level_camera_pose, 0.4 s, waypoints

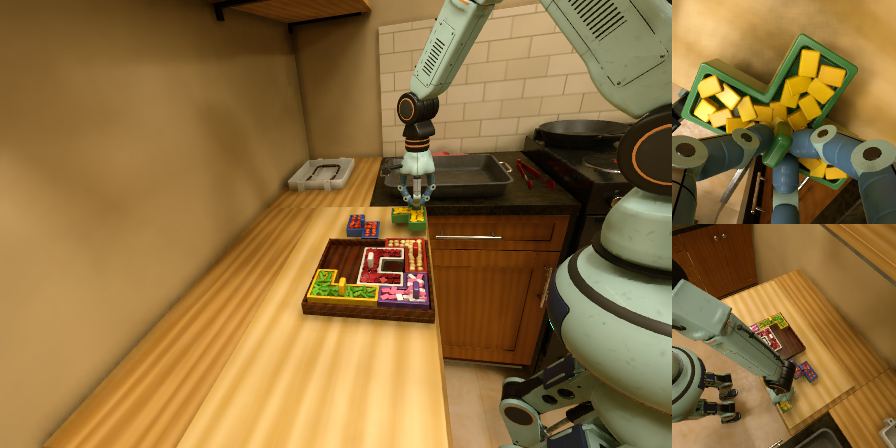R 184 361 783, 0 100 0, 21 0 98, 10, tips 0 -16 146, 9 7 144, -9 7 144. Base. Camera 439, -5 46 89, 99 11 0
R546590446500600500521500598010t500500500i500500500m500500500 B500500500

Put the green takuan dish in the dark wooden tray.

R536575438501600497486503599000t500511495i497492497m503492497
